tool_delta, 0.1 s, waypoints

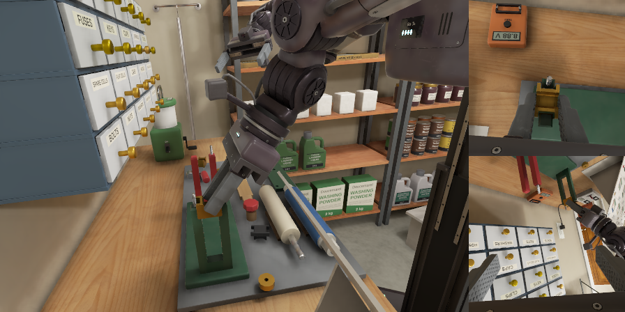R 9 33 707, -36 45 -82, 89 -11 -45, 110. L -47 209 341, -60 80 -9, -16 -1 99, 24. Base. Camera 371, -2 38 93, 100 7 0

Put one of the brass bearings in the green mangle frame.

R500500501500500500500 L479499528500500500476 B500499500
